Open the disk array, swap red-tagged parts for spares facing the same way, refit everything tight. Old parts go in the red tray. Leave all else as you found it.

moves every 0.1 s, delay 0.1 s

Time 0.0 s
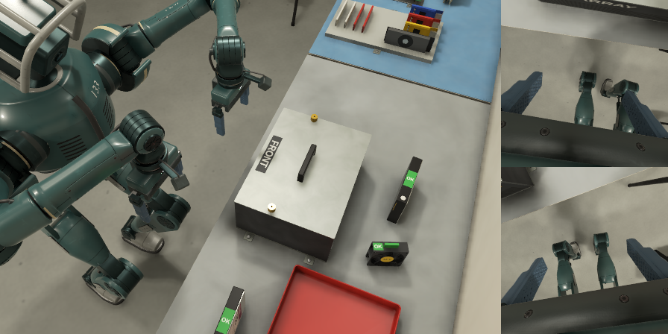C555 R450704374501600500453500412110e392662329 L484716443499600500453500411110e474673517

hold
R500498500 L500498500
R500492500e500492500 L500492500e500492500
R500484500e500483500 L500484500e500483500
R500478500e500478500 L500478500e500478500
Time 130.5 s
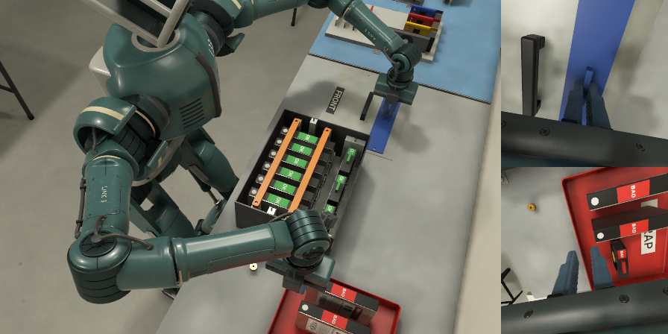C555 R519709327500600500592500461018e446649312 L598751478500600500592500461007e543677526

L495454492
L493445487e499478501
L492440485e500474497
L491441484500500501500
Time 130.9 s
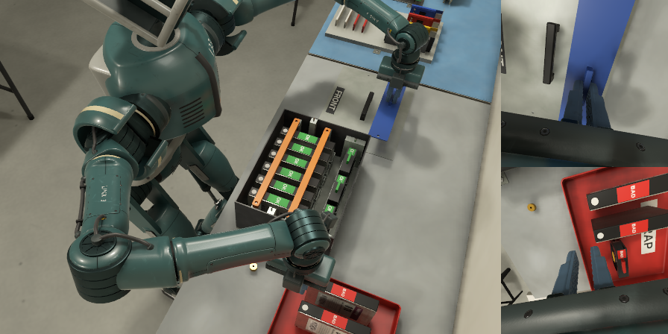C555 R519709327500600500592500461018e446649312 L595730474501600500592499461007e542670527

L487450480
L483459472
L476477462
L471493453
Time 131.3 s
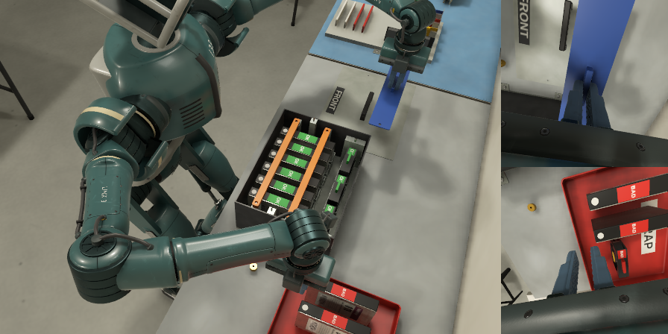C555 R519709327500600500592500461018e446649312 L589709464500600500592500461007e543661524

L468502449
L467506448e509495471
L467507447499499500500e509495466
L467506448e508497463
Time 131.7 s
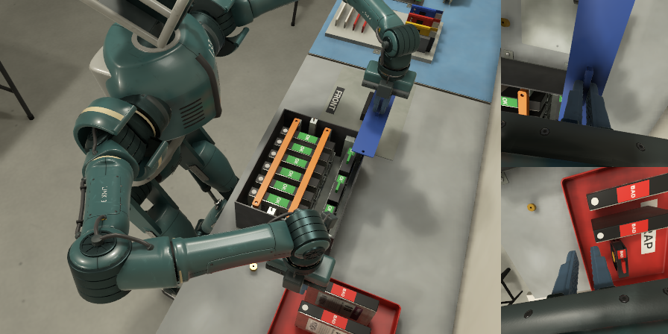C555 R519709327500600500592500461018e446649312 L575710441500600501592500461007e547659513

L467507448e506497460
L467506448
L467506448
L468506449
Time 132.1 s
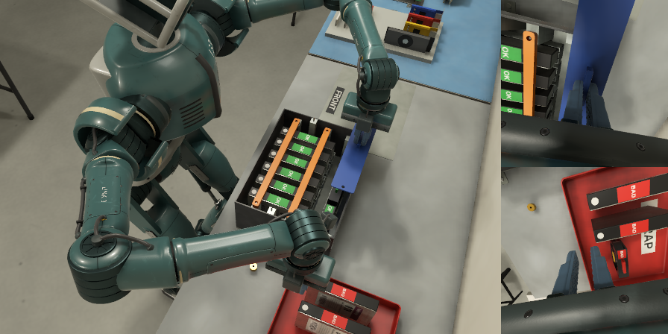C555 R519709327500600500592500461018e446649312 L560713418500600500592500462007e550657495

L472505455
L479504466
L488503481
hold
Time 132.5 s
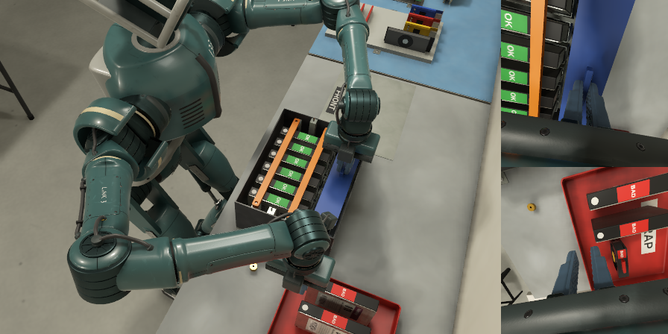C555 R519709327500600500592500461018e446649312 L549715401499600500592501462007e549658477

hold
hold
hold
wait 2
L501499501
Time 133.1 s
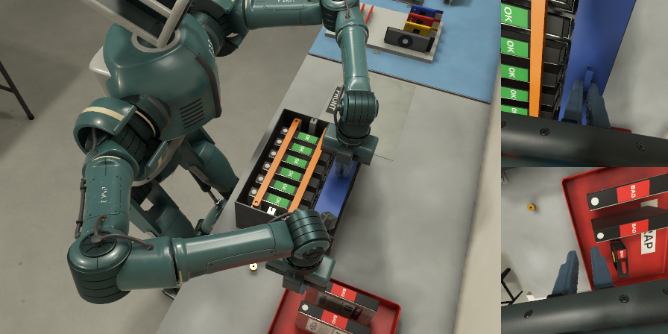C555 R519709327500600500592500461018e446649312 L549716400499600500592500462007e548658475

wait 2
L500500500
hold
L499505499
L498515497
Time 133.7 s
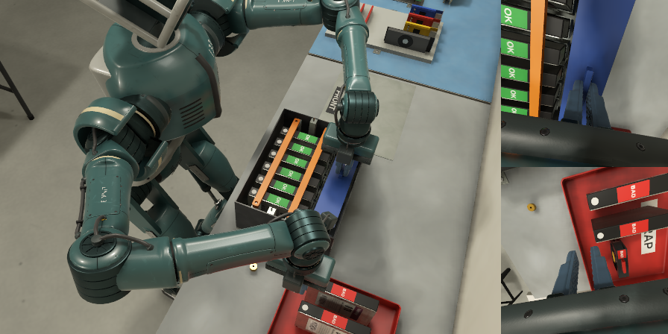C555 R519709327500600500592500461018e446649312 L549715400500600500592500462007e548658476

L498520496
L499517498499500500500
L500513500
L500513501
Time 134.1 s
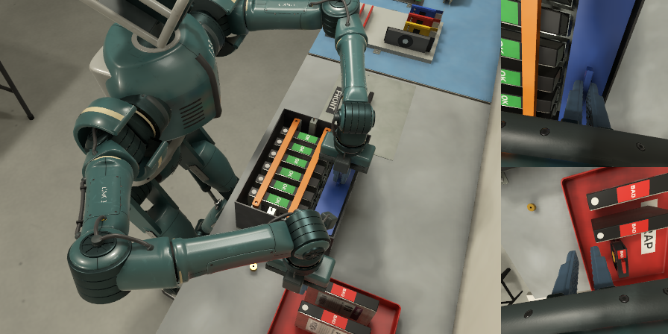C555 R519709327500600500592500461018e446649312 L549722399500600500592500462007e549661474

L500511500
hold
hold
hold
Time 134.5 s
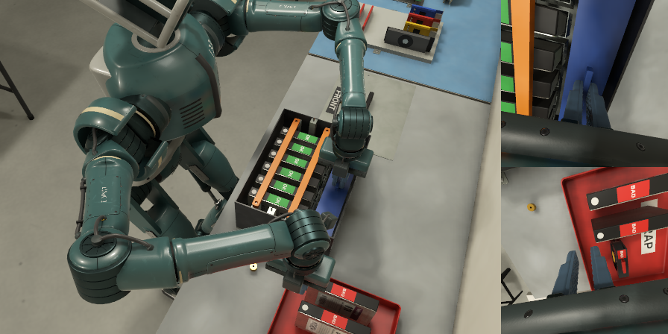C555 R519709327500600500592500461018e446649312 L549726399499600499593500462007e549663474

L500501501500500500519
hold
hold
hold
